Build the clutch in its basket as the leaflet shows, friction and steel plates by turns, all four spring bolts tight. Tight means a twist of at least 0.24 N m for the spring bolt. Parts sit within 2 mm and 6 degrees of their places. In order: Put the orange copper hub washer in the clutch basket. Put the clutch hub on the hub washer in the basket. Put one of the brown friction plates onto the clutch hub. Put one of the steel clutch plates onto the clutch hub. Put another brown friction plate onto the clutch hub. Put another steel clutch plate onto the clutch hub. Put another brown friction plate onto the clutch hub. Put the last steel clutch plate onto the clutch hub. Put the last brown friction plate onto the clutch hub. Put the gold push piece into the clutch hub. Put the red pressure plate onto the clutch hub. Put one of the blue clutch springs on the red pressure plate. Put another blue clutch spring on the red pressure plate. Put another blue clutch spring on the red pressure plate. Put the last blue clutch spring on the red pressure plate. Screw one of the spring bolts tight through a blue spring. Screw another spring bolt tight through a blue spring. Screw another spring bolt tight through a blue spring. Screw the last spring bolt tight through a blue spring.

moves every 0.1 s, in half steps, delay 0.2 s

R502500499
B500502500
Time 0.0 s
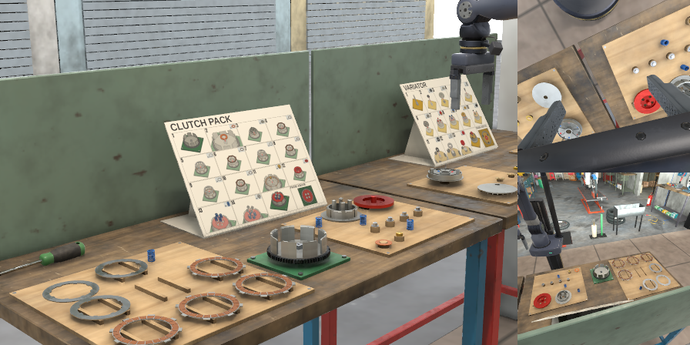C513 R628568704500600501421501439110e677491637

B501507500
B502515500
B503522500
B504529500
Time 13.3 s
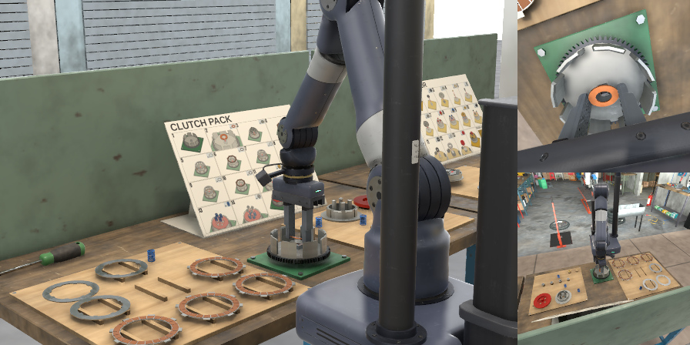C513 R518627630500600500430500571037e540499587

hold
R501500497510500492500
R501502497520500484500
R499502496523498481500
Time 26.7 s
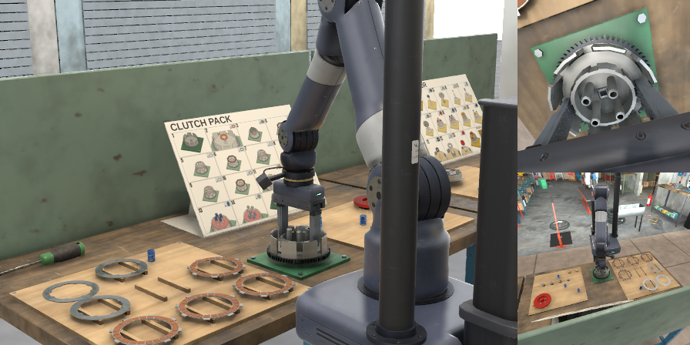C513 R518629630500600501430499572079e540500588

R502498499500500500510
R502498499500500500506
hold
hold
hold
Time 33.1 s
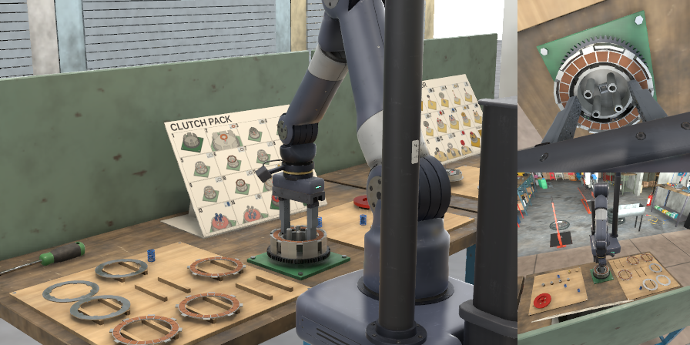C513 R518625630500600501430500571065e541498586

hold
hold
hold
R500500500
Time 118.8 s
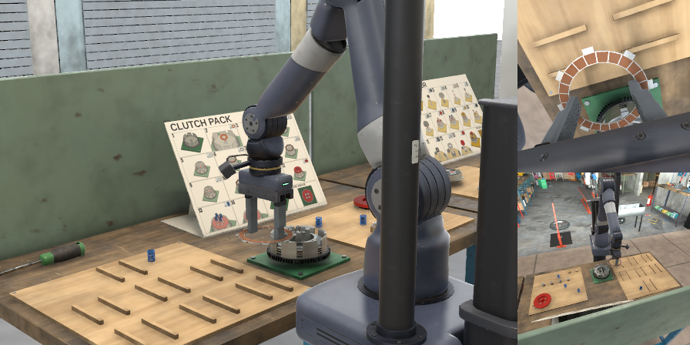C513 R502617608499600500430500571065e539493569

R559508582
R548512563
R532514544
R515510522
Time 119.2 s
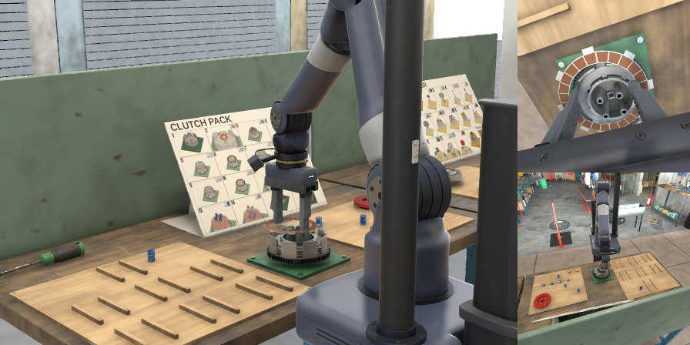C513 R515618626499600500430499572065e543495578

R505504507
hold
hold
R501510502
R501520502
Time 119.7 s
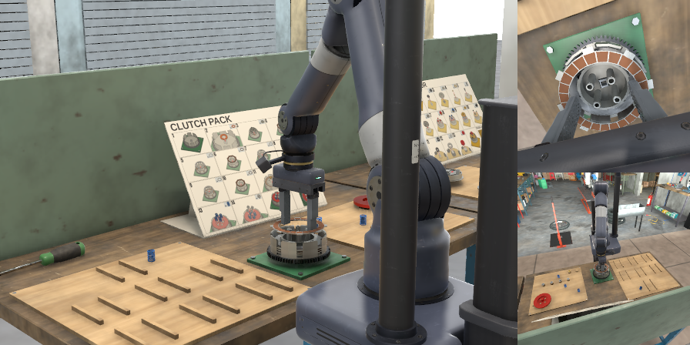C513 R518620630500600500430500571065e543496582

R500524500
R502522499
R502512499
hold
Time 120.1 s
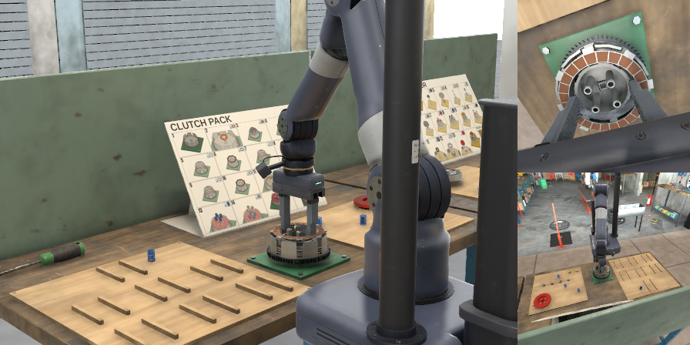C513 R518624630500600500430500571065e542498585

hold
R500500500500500500490
hold
R502500499500500500492
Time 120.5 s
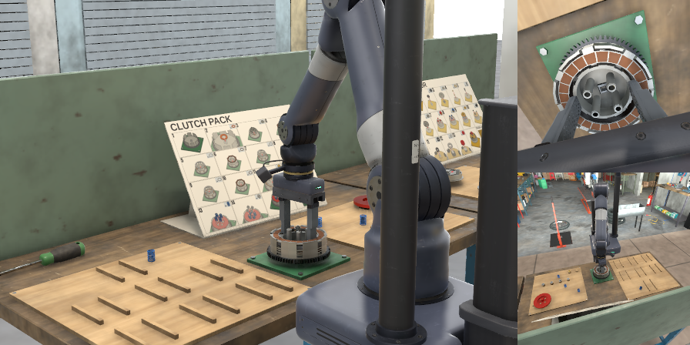C513 R518625630500600501430499571065e541498586

hold
hold
hold
R500476500
R505458502499500503473
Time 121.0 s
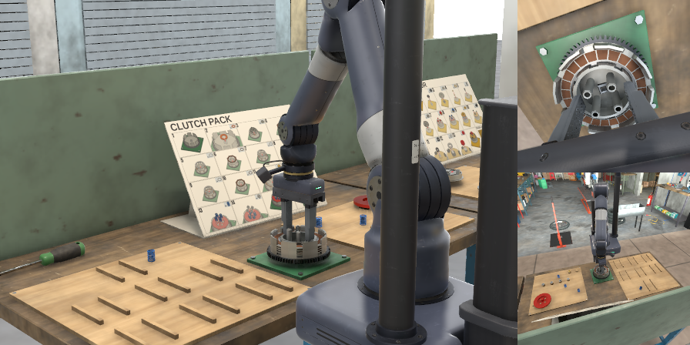C513 R518626630500600501430500571054e541498586

R530460512493500509500
R559472525484500515500
R580482536477500519500
R590492538476500522500
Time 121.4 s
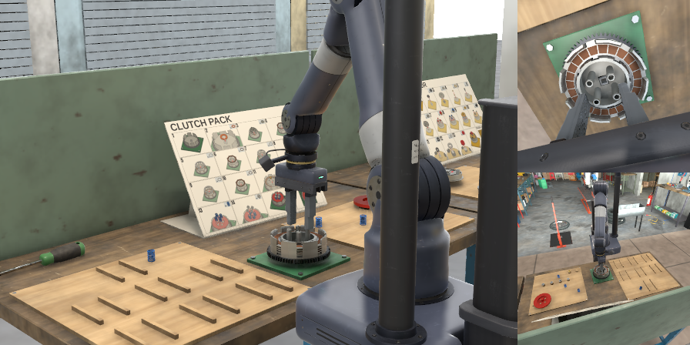C513 R520619631497600498430499571036e545496583

R595496541477500524500
R593496542477500524500
R594496543477500524500
R596498543476500522500
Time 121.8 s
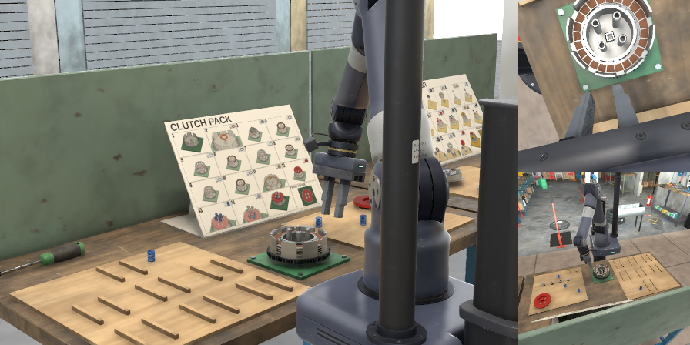C513 R539617639481596482430500571027e556499592

R595504541476500522500
R592510540476500522500
R587526537478500521500
R574540532480500520500
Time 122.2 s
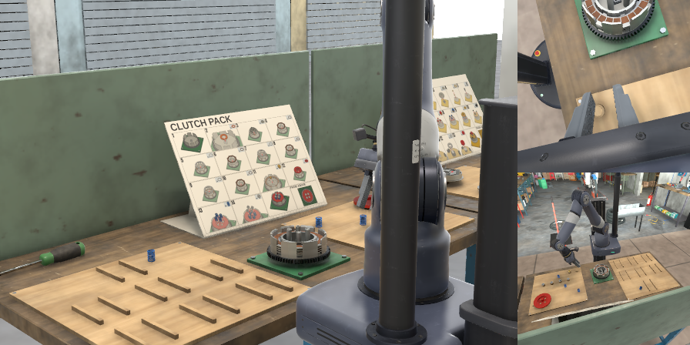C513 R560616648464587465430500572027e570509606

R548546520483500517500
R522542507487500511500
R504526500494500507500
hold
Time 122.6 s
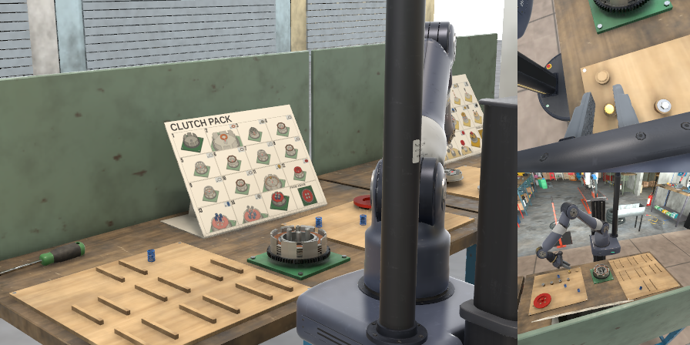C513 R576624655451574453430500572027e584527620

hold
hold
hold
hold
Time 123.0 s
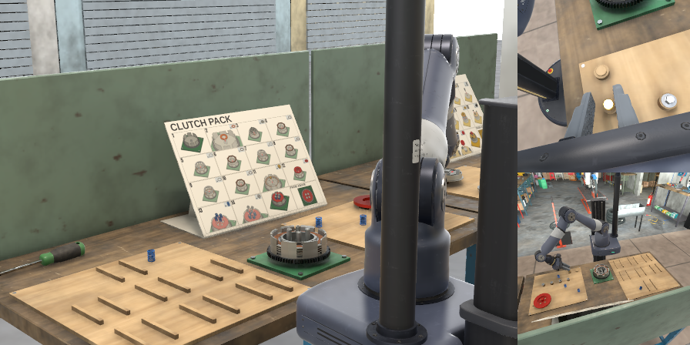C513 R577627655449571451430500572027e585531623

hold
R497498499
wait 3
R501510497
R502520499
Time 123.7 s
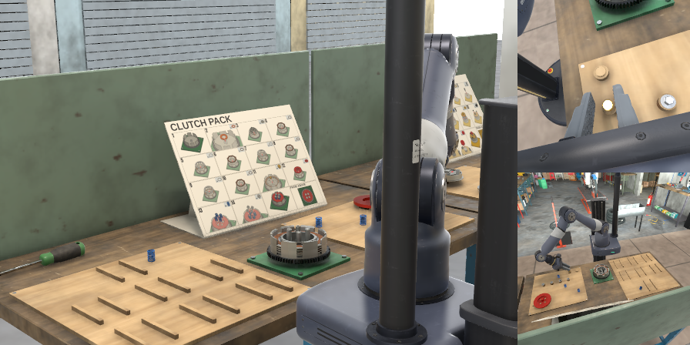C513 R576627655449571451430500572027e585531623

R502522499
R500518500
R499510498
hold
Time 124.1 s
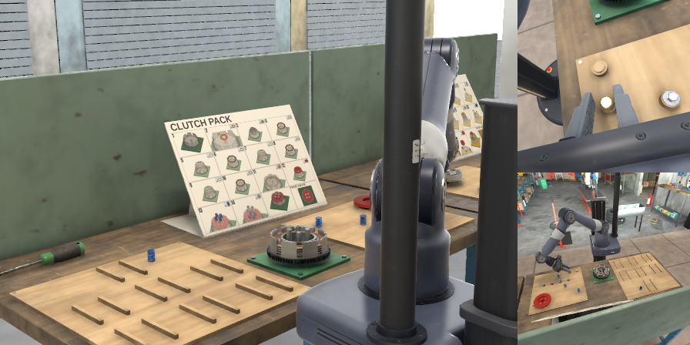C513 R577631655449571451430500572027e586534624

hold
R499500498499500498473
hold
hold
hold
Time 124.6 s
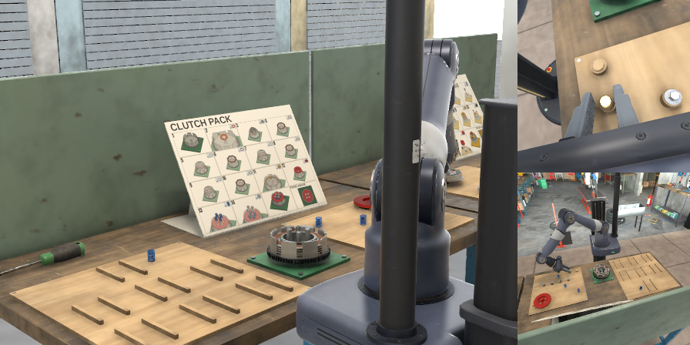C513 R576632655450571451430500572026e586534624

hold
hold
R500494500
R500488500
R499482498
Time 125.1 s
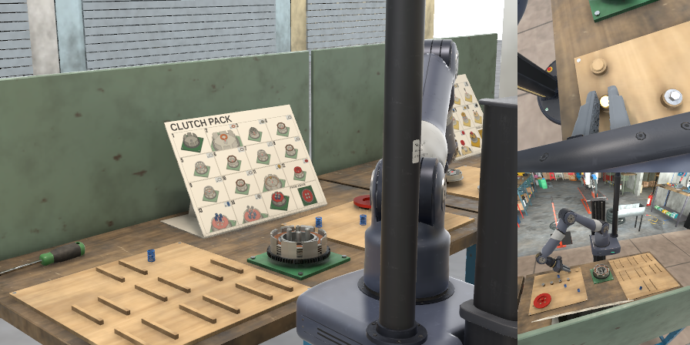C513 R576632655450571451430500572014e586534624

R499478498
R499466498
R497454497
R480438488
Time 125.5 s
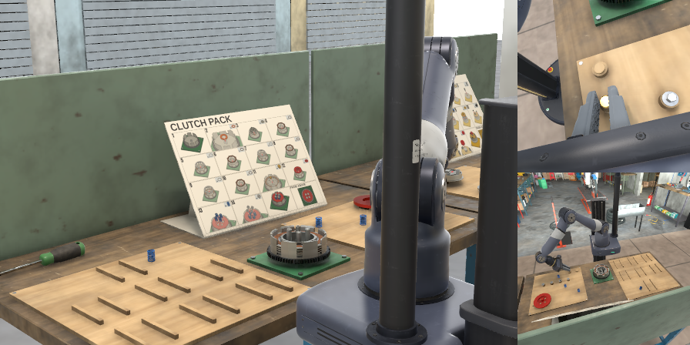C513 R576629655450571451430500572014e585532623

R460432479
R437442469
R417456461
R408474456
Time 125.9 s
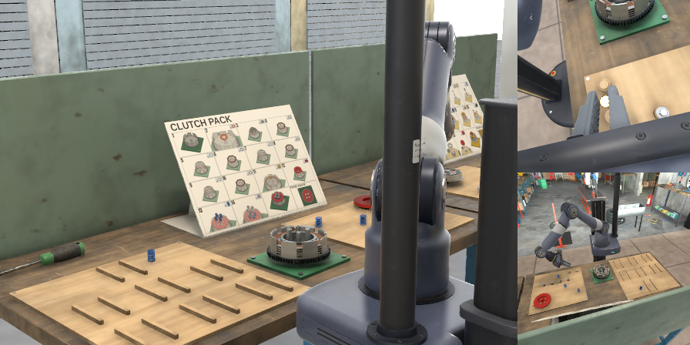C513 R572617653450571451430500572014e582523618

R404486455501500502500
R404494455
R404498455
R404500455
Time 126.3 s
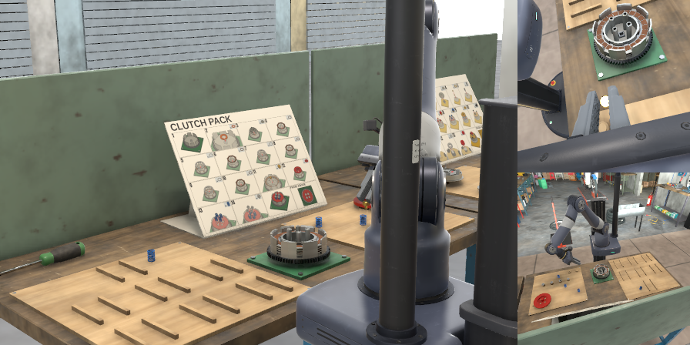C513 R553611645450571451430500572014e571513611

R404502455
R406508455
R413514458
R437518470
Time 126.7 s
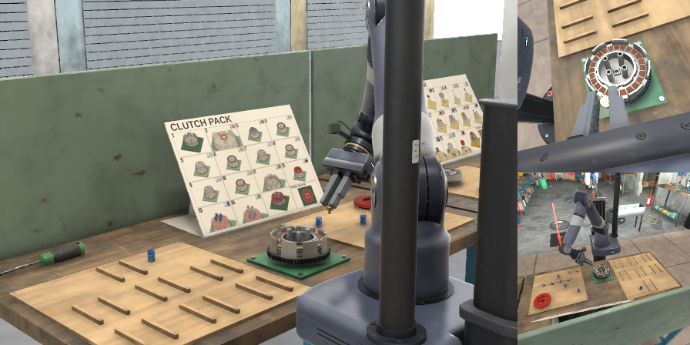C513 R532611636450571451430500571014e561508606

R461522481
R482514492
hold
R502500499
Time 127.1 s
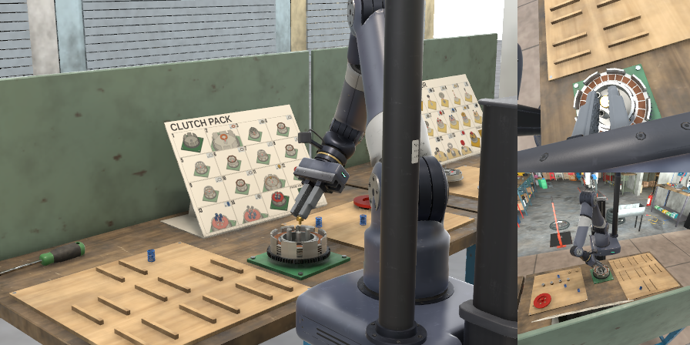C513 R516615629450571451430500572014e553508605

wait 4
R502500499
hold
hold
R502498499
hold
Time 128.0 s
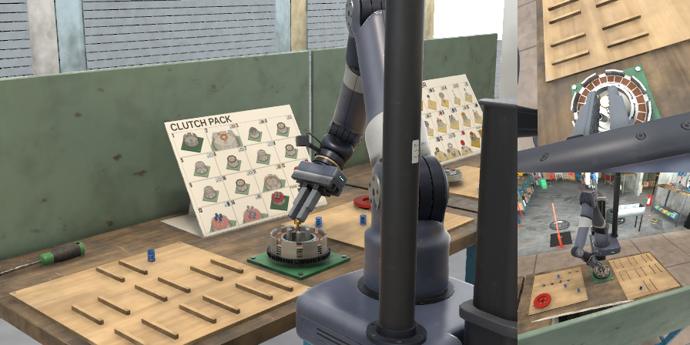C513 R517616629449571451430500572014e553508605

R502504499500498500509
R503516497
R503524497500500500500
R501526497500502500509
R501520497
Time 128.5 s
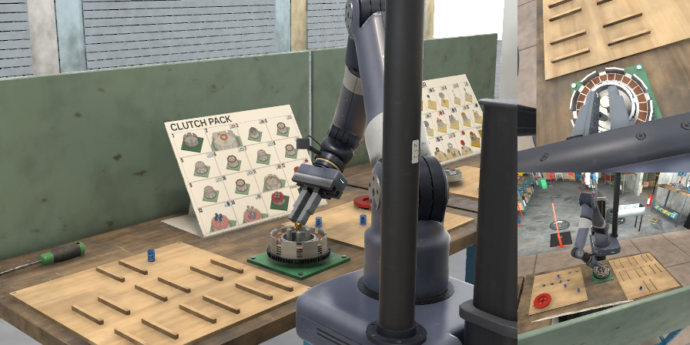C513 R517618629450571451430500571015e553509606

hold
hold
R500500500
hold
hold
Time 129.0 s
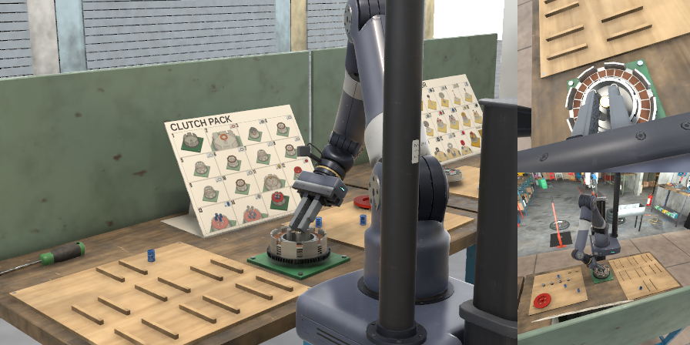C513 R517621628450571451430500571015e553511609

R500498500
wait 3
R500500500500500500510
R500500500500500500508
hold
hold
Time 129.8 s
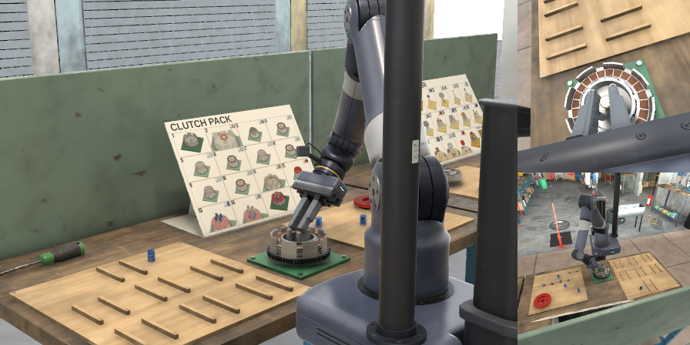C513 R517621629450571451430500572021e553511609

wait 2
R503482503502500499500
R508468514505500496503
R518472540509500490500
R528484568514500486500
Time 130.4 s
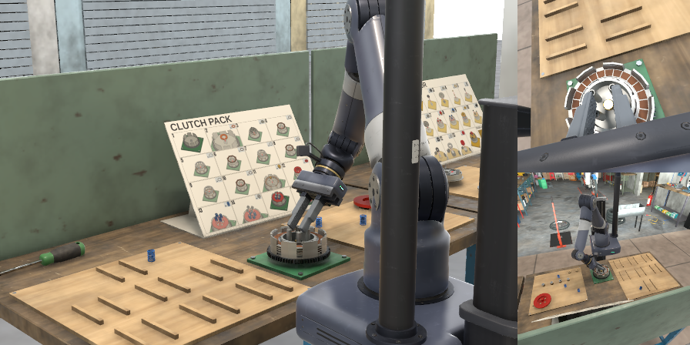C513 R517620629450571451430500572023e553510608

R536492589517500483500
R539498596520500480500
R540502598520500480500
R540504598520500480500
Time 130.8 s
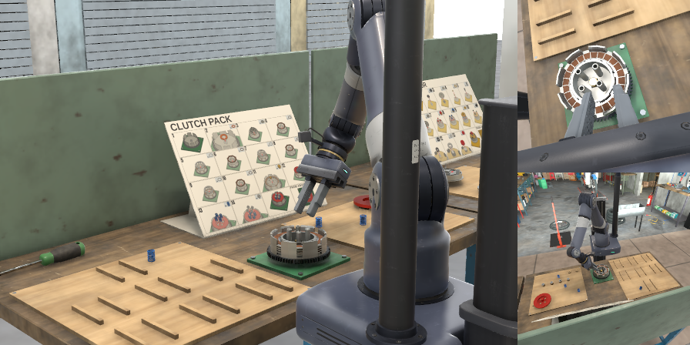C513 R524616645459582460430500572026e554510608

R541504602520500480500
R540502600522500479500
R540502600522500479500
R540504600521500481500
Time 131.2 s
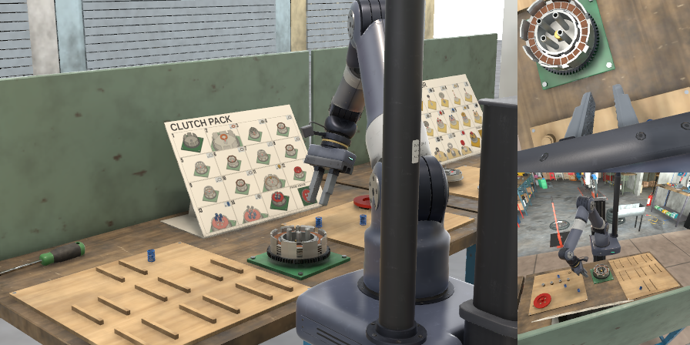C513 R533616667472592472430500572026e555516614

R542506599521500481500
R542510598522500479500
R539518596522500479500
R535526587519500482500
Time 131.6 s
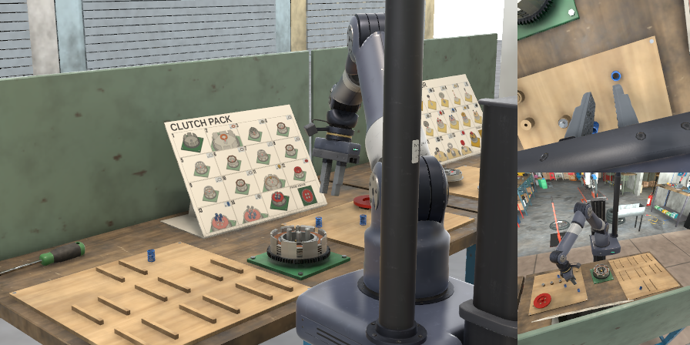C513 R541617686484598485430500572026e555522620

R525530561516500485500
R515532533511500489500
R505520513506500493500
hold
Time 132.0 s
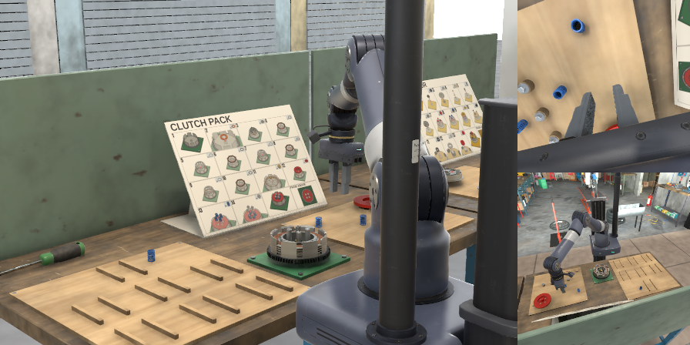C513 R548622704498600498430500572026e555532627

hold
hold
hold
hold
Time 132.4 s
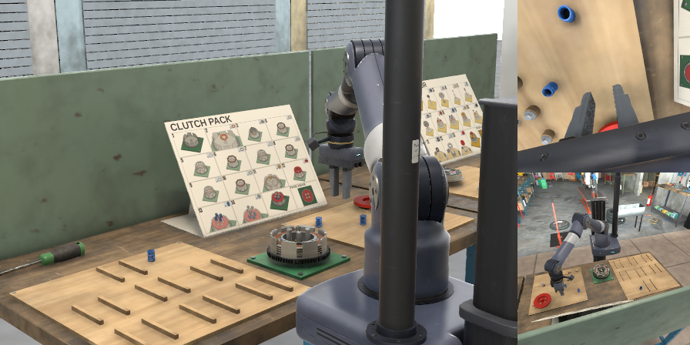C513 R549625706501600500430500572026e554534628

R500498496
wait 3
B500496500
B501485500
B502469500
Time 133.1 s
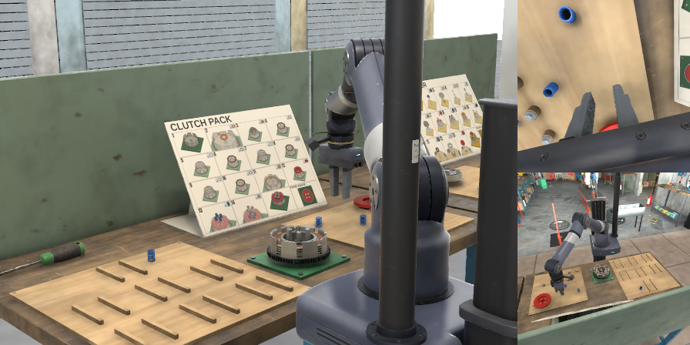C513 R549625706501600500430500572026e554533628

B503456500
B504448500
B504448500
B503454500
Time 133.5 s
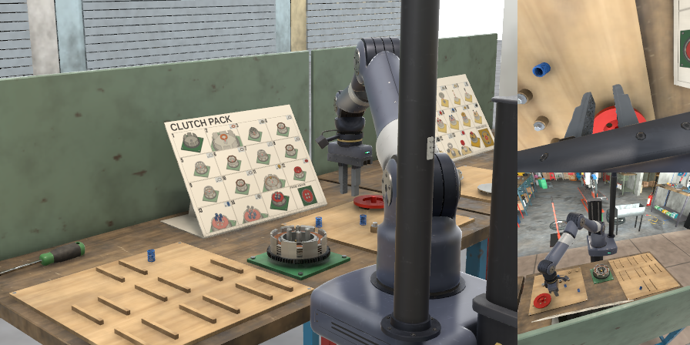C513 R558625713501600500430500572026e563533635

B502465500
B501480500
hold
hold
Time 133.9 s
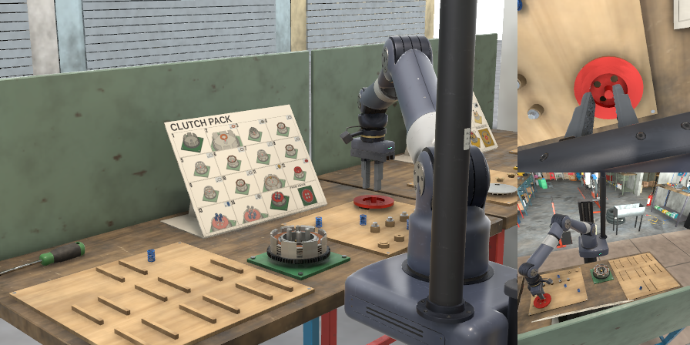C513 R574625727500600500430500572026e579533649

hold
hold
hold
hold
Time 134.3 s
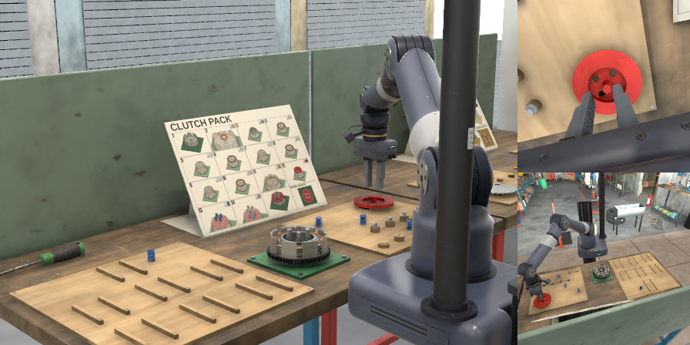C513 R574625727501600500430500572026e579533649

hold
R501516502500496500500
R500534506500492500500
R500534504500494500500
R500522500
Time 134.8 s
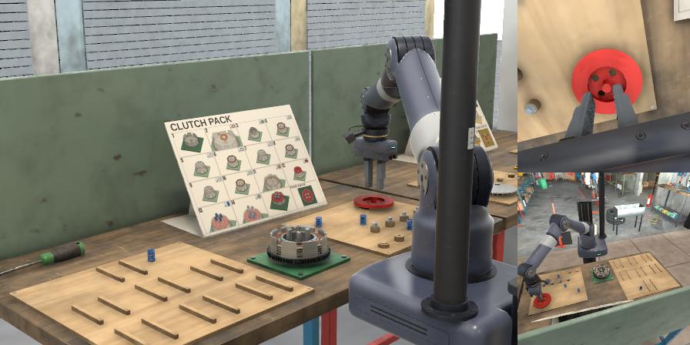C513 R574626728501600500430500571026e579534650

R499510498503498501500
hold
R501498497500500500500
R501498497500500500474
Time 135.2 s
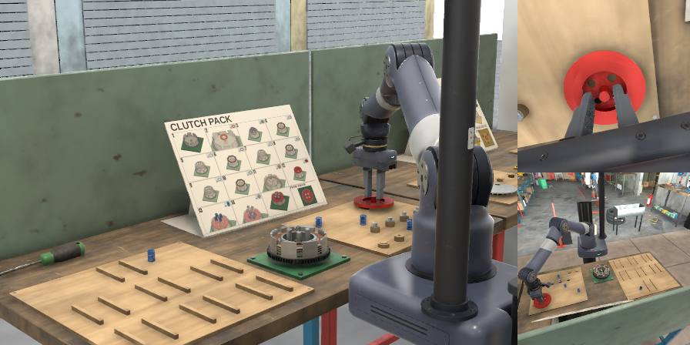C513 R574632729500600500427500569026e579537652

hold
hold
hold
hold
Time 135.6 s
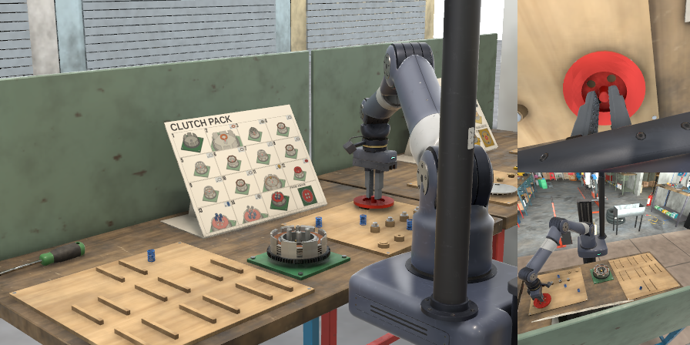C513 R574632729500600501427500569014e579537652

hold
R499478498
R497454493
R489432476500502500500
R479424457
R465434436
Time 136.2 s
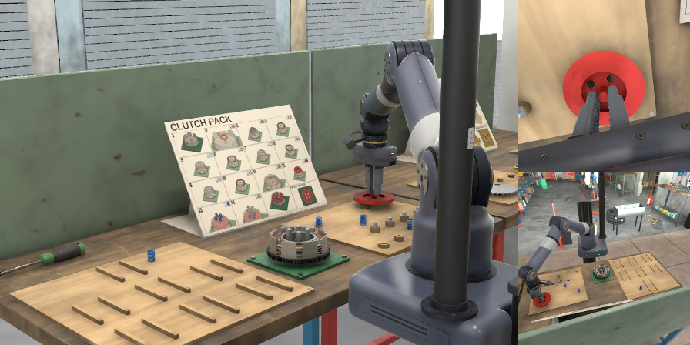C513 R573627728500600501427500569014e579535650

R456452418
R452472409
R453484406
R451492405
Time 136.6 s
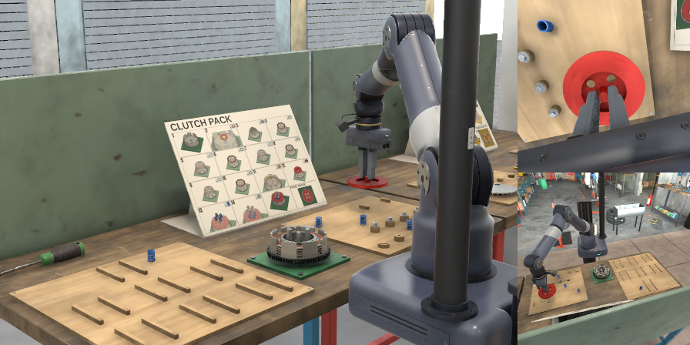C513 R566614716500600501428500569014e576519639

R449496406500502500500
R450498403
R450498403
R451498405498500501500
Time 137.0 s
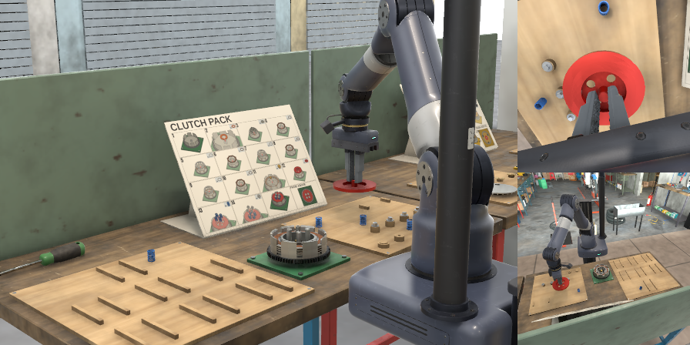C513 R555613696500600501428500570014e572508626

R449498406
R452498407
R452498407500502500500
R452498407
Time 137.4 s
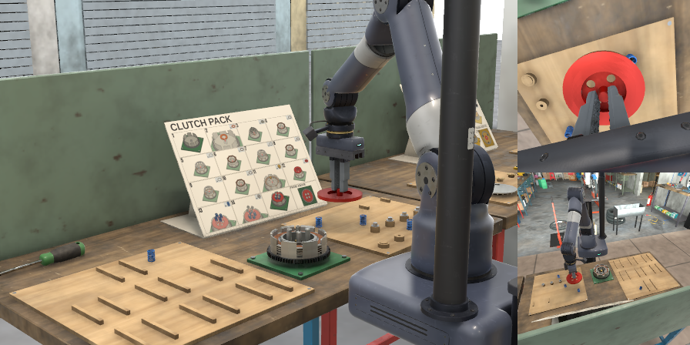C513 R543613675500600501428500570014e568501614

R452496407
R452498407498500501500
R451500405
R452502409
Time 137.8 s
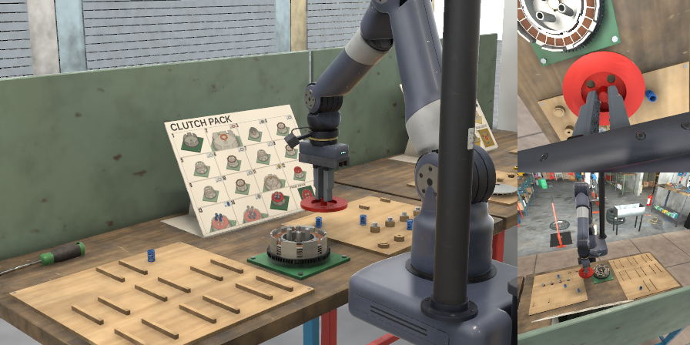C513 R532613655501600501429500570014e565496602

R454502415498502501500
R464506434
R477508455
R490504478
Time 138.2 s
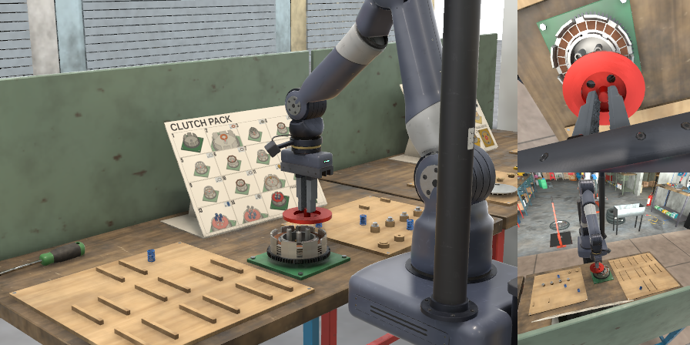C513 R522613635501600501429500571014e563494593

hold
R500498500500500500500
hold
hold
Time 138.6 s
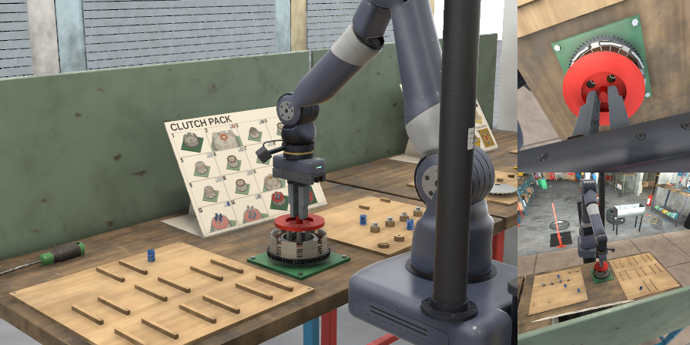C513 R518614629500600500430500571014e562494591

hold
hold
R503498503
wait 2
R501500502
hold
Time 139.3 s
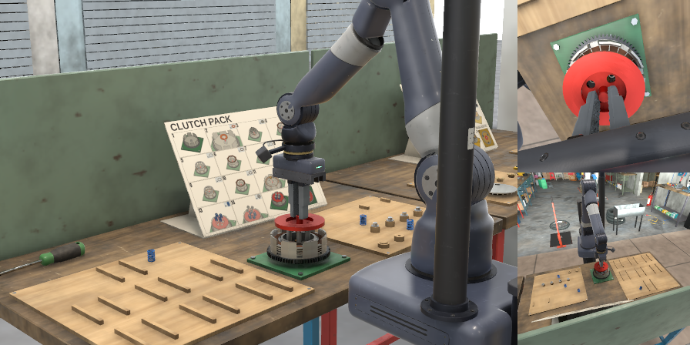C513 R518615630501600500430500571014e561494592

hold
R500502500
R498506501
R498510501
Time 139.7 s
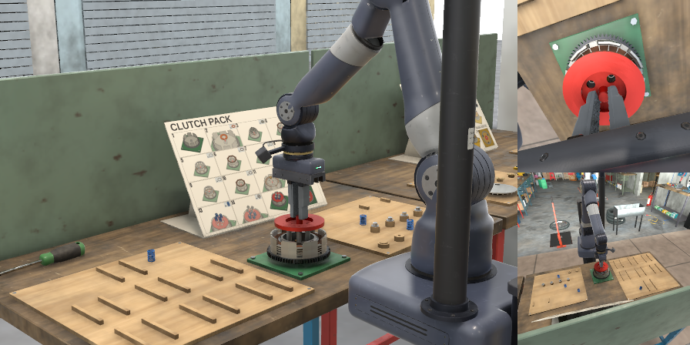C513 R518615630501600500430500571014e561494592

R500514500
R502522499498498501500
R502524499
R503516501501500502500
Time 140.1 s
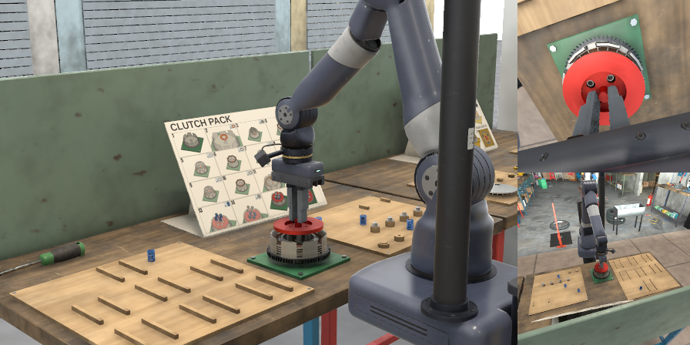C513 R517617630501600500430500571014e559495593

hold
hold
hold
R502498499500500500510
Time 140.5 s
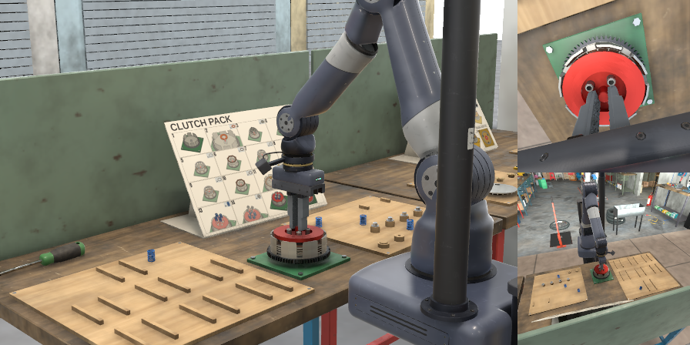C513 R518621630500600500429500571014e557496595

R502498499500500500508
hold
hold
hold
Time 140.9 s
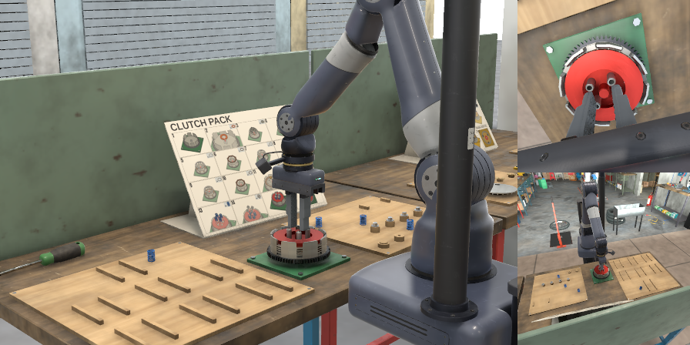C513 R518621630500600500429500571022e558496595

hold
R506490515500494500500
R510480532500486500507
R518480557500476500500
R524486579500470500500
R526494591500466500500
